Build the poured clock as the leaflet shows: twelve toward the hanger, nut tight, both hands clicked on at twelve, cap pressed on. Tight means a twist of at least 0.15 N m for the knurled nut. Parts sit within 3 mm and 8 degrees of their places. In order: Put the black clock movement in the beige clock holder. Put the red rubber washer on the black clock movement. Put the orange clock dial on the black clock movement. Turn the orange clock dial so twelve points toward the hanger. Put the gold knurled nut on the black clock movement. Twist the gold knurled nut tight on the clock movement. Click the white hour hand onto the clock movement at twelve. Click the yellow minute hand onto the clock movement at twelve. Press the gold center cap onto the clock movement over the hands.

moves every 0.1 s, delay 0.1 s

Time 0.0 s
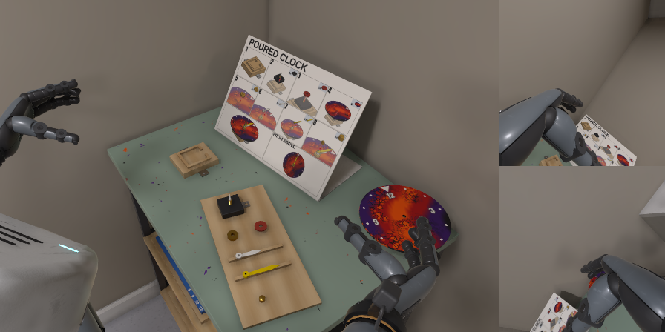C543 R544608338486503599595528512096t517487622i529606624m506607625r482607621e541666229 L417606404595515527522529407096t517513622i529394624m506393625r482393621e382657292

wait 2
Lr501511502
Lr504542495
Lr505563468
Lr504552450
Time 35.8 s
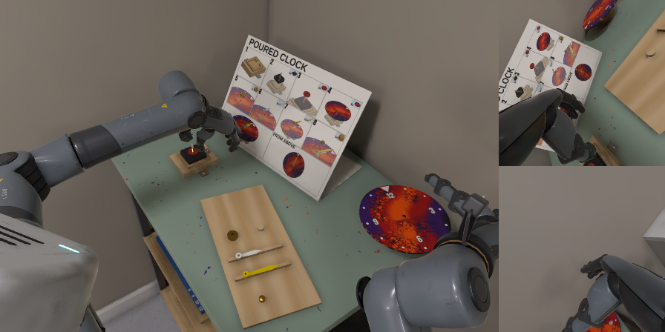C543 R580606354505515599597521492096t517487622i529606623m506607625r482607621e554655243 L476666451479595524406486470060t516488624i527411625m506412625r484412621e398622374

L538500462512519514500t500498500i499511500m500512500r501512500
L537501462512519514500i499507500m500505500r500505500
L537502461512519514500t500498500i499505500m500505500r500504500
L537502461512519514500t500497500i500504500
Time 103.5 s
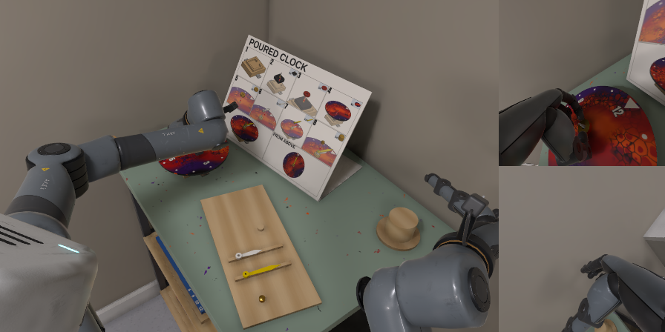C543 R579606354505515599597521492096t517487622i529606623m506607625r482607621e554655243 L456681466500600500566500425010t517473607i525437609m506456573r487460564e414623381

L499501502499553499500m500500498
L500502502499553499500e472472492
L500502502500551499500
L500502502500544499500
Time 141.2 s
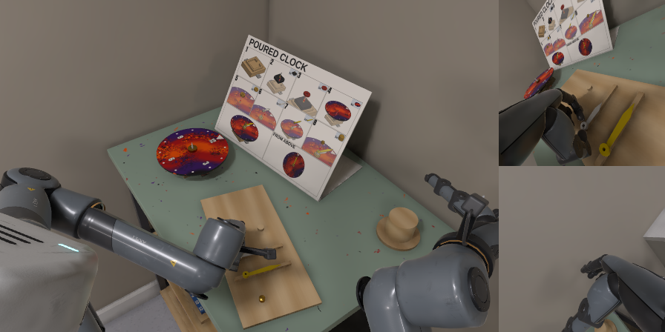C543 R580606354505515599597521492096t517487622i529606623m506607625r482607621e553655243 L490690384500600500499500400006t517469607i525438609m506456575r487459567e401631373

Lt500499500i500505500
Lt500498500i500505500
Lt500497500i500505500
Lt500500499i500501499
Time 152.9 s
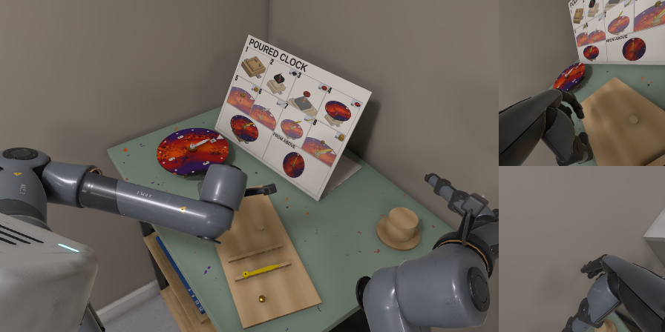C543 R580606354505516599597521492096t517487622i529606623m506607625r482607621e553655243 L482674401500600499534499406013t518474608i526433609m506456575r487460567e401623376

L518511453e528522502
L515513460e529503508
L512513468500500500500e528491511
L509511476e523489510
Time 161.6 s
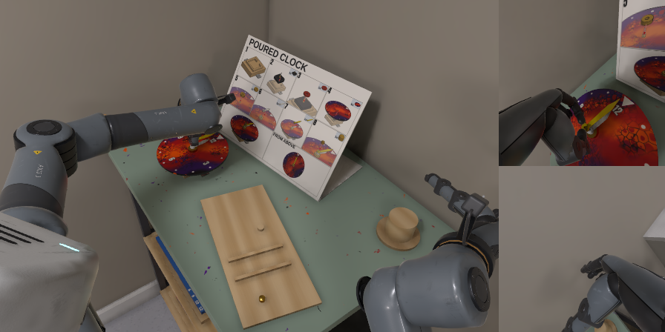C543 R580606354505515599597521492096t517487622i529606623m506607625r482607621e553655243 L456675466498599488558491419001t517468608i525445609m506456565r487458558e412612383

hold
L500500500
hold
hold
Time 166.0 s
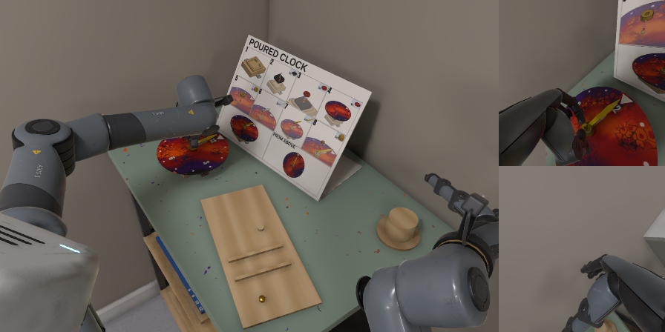C543 R580606354505515599597521492096t517487622i529606623m506607625r482607621e554655243 L456677466502599487556488418001t517468607i525444610m506456565r487458558e411612382

L504490491501500500500t500504500i500495500m500500501r500500501
L507483481t500508500i501489499m500500505r500501504
L512485467t500505500i501491499m500500506r500501505
L517492457501501500500t501502500m500500506r500501505
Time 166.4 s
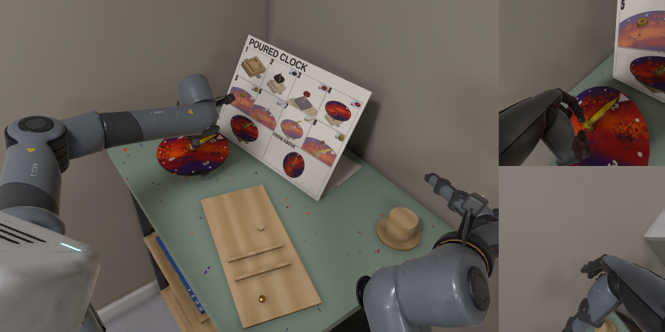C543 R580606354505516599597521492096t517487622i529606623m506607625r482607621e554655243 L458673463502599488556489418008t517472607i525439609m506456567r487458560e408609382

L519496452i500499500m500500505r500501504
L520498451501502500500r500501503
L520500451501502500500
L520501451501503500500r500500501e496493498
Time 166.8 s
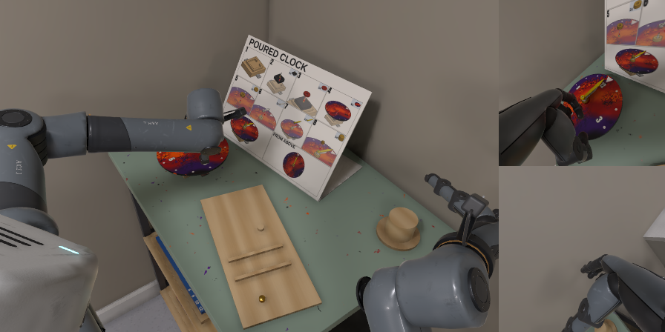C543 R580606354505515599597521492096t517487622i529606623m506607625r482607621e554655243 L466671443502600491555491417012t518474607i526433609m506456574r487460565e402604379

L520502451500504500500
L520502451500504500500
L520504451501504500500
L520504452501505500500
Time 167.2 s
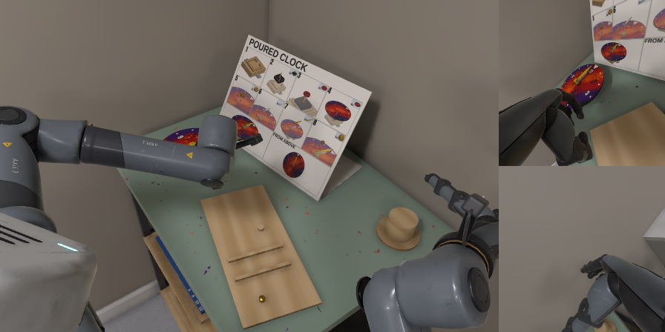C543 R580606354505515599597521492096t517487622i529606623m506607625r482607621e553655243 L475671423501600493550493414012t518474607i526434609m506456575r487460566e401603379

L520506451500505500500
L520506451501506500500
L520507452501507500500
L520507452501507500500e518522504
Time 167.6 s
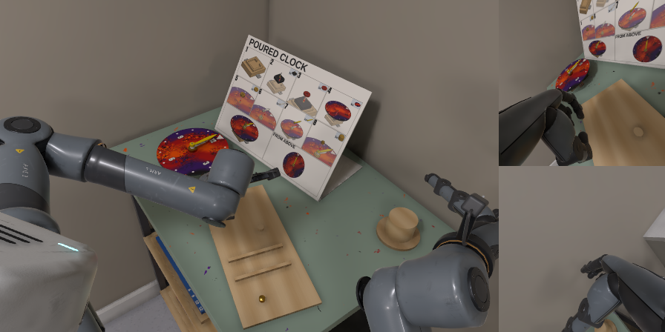C543 R580606354505515599597521492096t517487622i529606623m506607625r482607621e553655243 L483673404501600495545495411012t518474607i526434609m506456575r487460566e405610380

L520507452501507500500e522522504
L520507452501508500500
L519509452501509500500
L518511454501509500500
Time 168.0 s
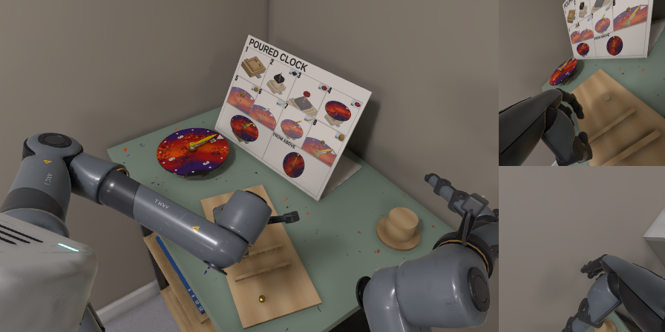C543 R580606354505515599597521492096t517487622i529606623m506607625r482607621e553655243 L493677381500600497533497406012t518474607i526434609m506456575r487460566e414620382

L516513459501508500500e529519499
L514513465501508500500e530507501
L511512472501507500500e526501502
L509510478501505500500e521501501
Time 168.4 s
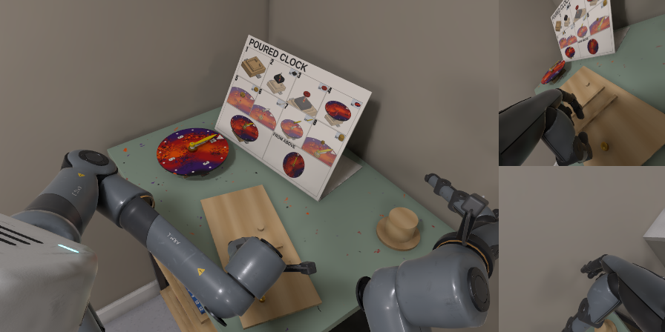C543 R580606354505515599597521492096t517487622i529606623m506607625r482607621e553655243 L500682364500600499521500402012t518474607i526434609m506456575r487460566e426628382

L505505487e512499501
L501501496499501500500
hold
hold
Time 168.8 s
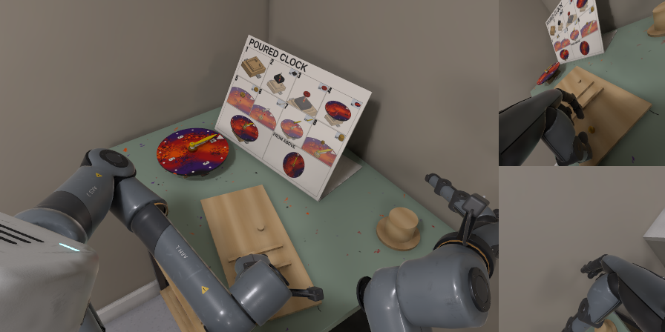C543 R580606354505515599597521492096t517487622i529606623m506607625r482607621e553655243 L503684358500600500517500401012t518474607i526434609m506456575r487460566e432628382

L500500500
hold
hold
L500511501
L499521502
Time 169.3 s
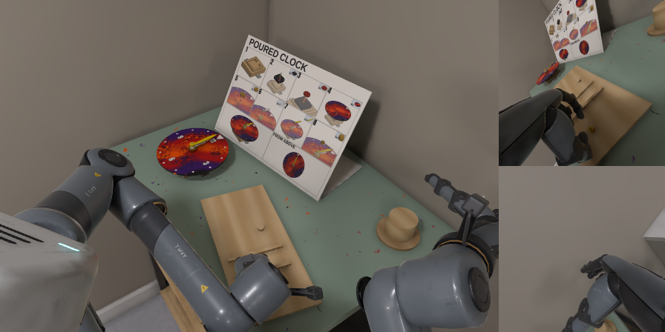C543 R580606354505515599597521492096t517487622i529606623m506607625r482607621e553655243 L503684358500600500517500401012t518474607i526434609m506456575r487460566e432628382

L499521502
L500515500
L500508499
hold
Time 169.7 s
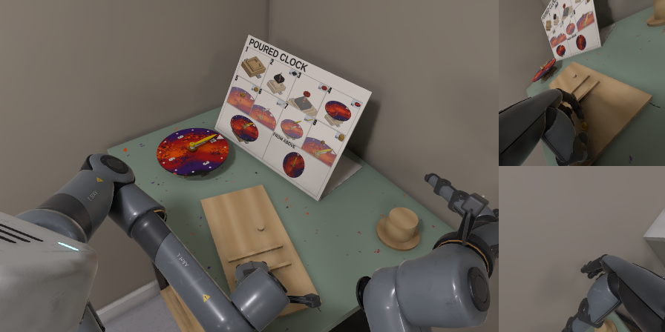C543 R580606354505516599597521492096t517487622i529606623m506607625r482607621e553655243 L503692359499600500517500401012t518474607i526434609m506456575r487460566e432631381

hold
hold
Lt500496500i500504500
hold
Li500504500
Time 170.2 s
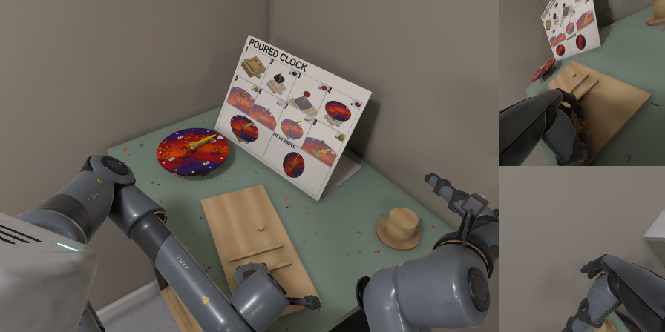C543 R579606354505515599597521492096t517487622i529606623m506607625r482607621e553655243 L503693359500600500517500401010t518472607i526435608m506456575r487460566e432631381

Lt500498501i500504501
Li500504501
Lt500498500i500504500
Lt500498500i500505500
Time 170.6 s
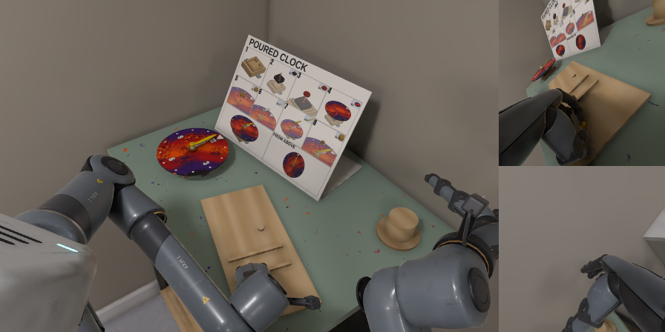C543 R579606354505515599597521492096t517487622i529606623m506607625r482607621e553655243 L503692358500600500517500401004t518469608i525440609m506456575r487460566e432631381

L500500501t500497500i500505500
L500498501t500501500i500501500
L500495501t500498499i500501499m500500499r500500499
L500491500i500501498m500500497r500500497
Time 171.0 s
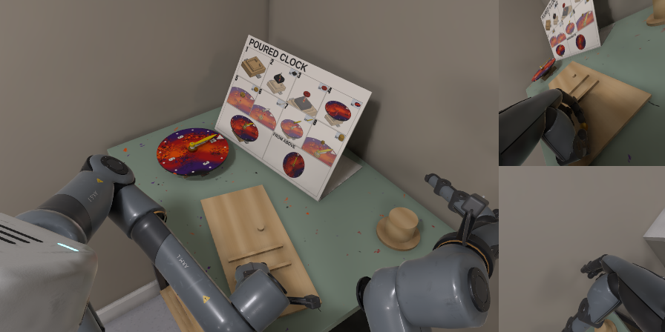C543 R580606354505515599597521492096t517487622i529606623m506607625r482607621e553655243 L503692359500600500517500401003t517469608i525443609m506456575r487460566e432631381

L500489500t500497499i500502499
L500489500m500500497r500500497
L500490500m500500497
L500492500r500499498
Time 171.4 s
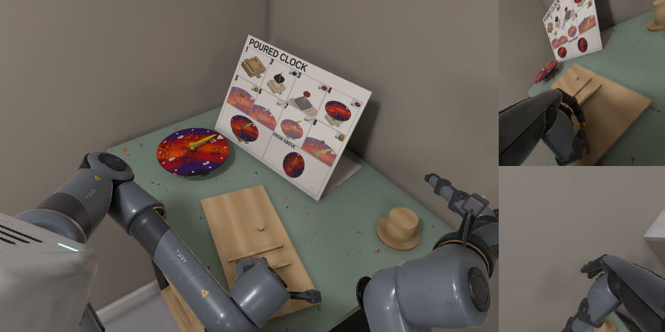C543 R580606354505515599597521492096t517487622i529606623m506607625r482607621e553655243 L503688359500600500517500401002t517468607i525443609m506456571r487460563e431630381

Li500502499
hold
hold
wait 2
L495494513e490487505
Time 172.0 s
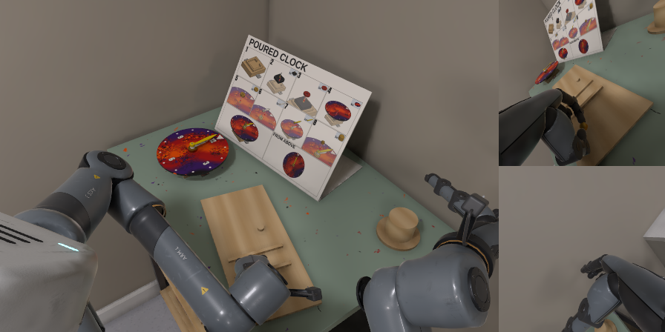C543 R580606354505515599597521492096t517487622i529606623m506607625r482607621e553655243 L503686359500600500517500401002t517468607i525443609m506456569r487459561e431629382

L489487527e477476507
L485482537e468469506
L482481541e464465503
L482480544e464462500
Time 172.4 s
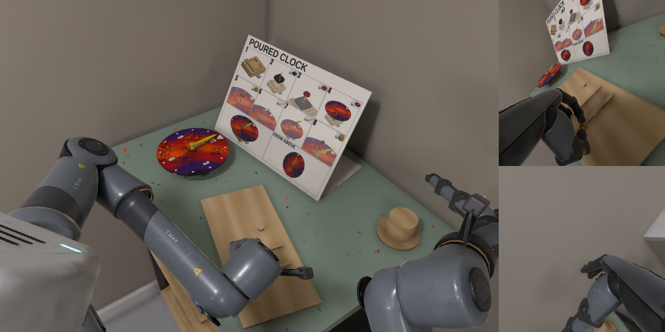C543 R580606354505515599597521492096t517487622i529606623m506607625r482607621e553655243 L499682368500600500516500401002t517468607i525443609m506456569r487459561e423621384

L482481545e464462496
L481484546e468463493
L481487547
L481490548
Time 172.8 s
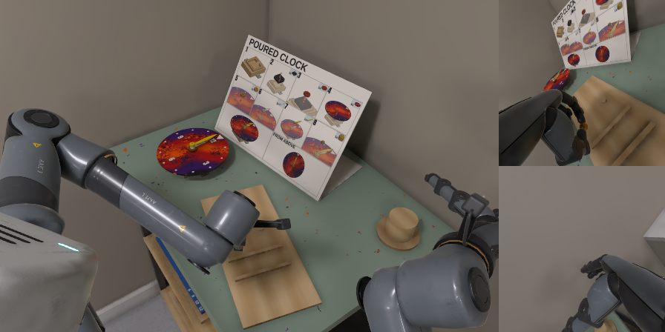C543 R580606354505515599597521492096t517487622i529606623m506607625r482607621e553655243 L490674387499600500516500401002t517468607i525443609m506456569r487459561e408604382

L480492548
L480492548
L480493548
L480496548
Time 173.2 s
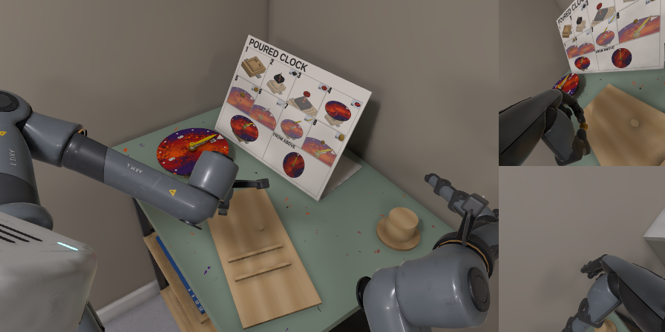C543 R580606354505515599597521492096t517487622i529606623m506607625r482607621e553655242 L482670408499600500516500401002t517468607i525443609m506456569r487459561e399593377

L480499548
L480500548t501497499i500503499m500500499
L479500548r500500499
L480500548t502496499m500500498
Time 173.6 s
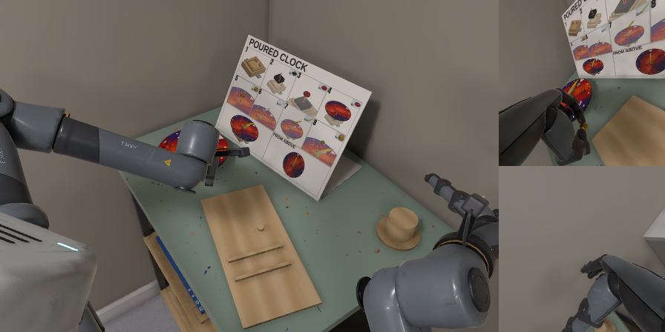C543 R580606354505515599597521492096t517487622i529606623m506607625r482607621e553655242 L473669429499600499516500401002t517468607i525443609m506456569r487459561e396589375

L480500547i500504499m500500498r500499498
L481502546i500504498m500500498r500499498
L482504545t501496498
L484506540m500499499r500500499
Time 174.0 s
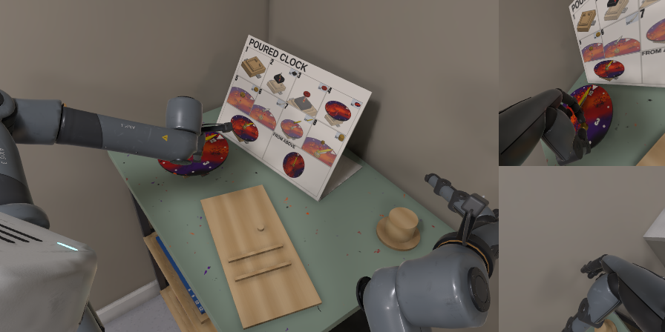C543 R580606354505515599597521492096t517487622i529606623m506607625r482607621e553655242 L464669449500600499516499401001t518467608i525444609m506456567r487458559e397591375

L487507534
L490506526
L492504519e507505504
L496502510
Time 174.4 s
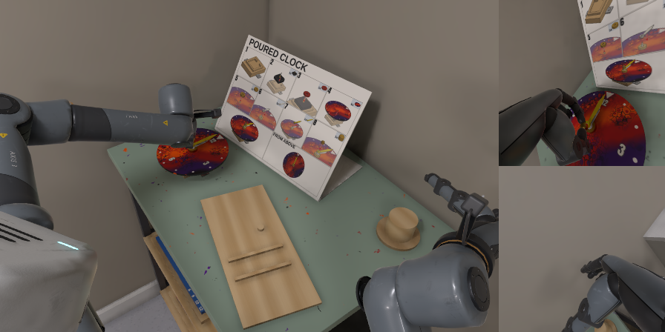C543 R580606354505516599597521492096t517487622i529606623m506607625r482607621e553655243 L457672464500600499516499401001t518467607i525444609m506455566r487458559e400596378

L499500503t500497499i500502499m500501501
L500500500m500501502r500500501
Lr500501502
hold
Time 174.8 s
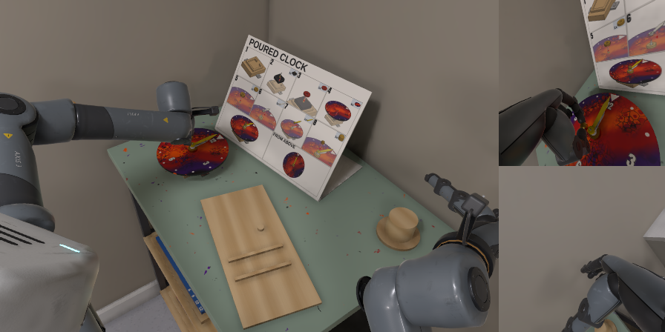C543 R580606354505515599597521492096t517487622i529606623m506607625r482607621e554655243 L456673467500600500516500401001t517467607i525444609m506456567r487458559e401596378

hold
hold
L501502499
L503504498
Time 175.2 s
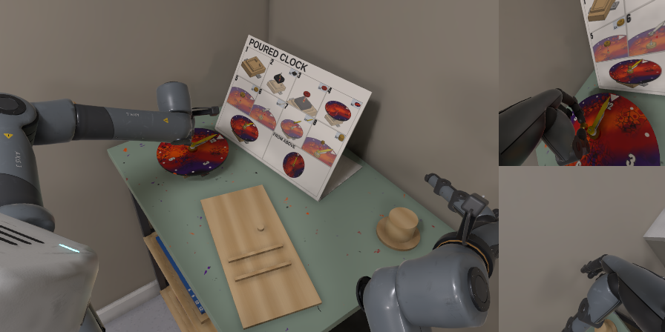C543 R580606354505515599597521492096t517487622i529606623m506607625r482607621e554655243 L456673467500600500516500401001t517467607i525444609m506456568r487459560e401596378

L502505498
L501505499
L500504500
L500503500
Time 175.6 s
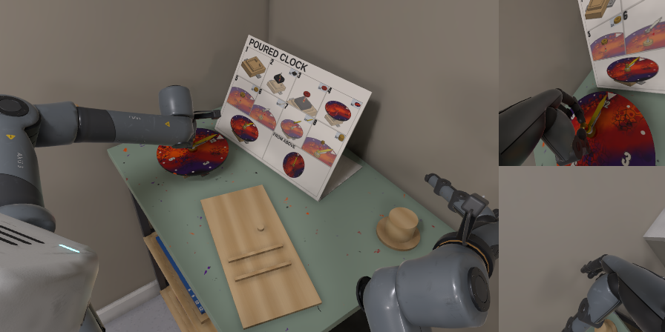C543 R580606354505515599597521492096t517487622i529606623m506607625r482607621e554655243 L457675466500600500516500401001t517467607i525444609m506456568r487459560e402597379

L500502500
L500501501
hold
L500500501
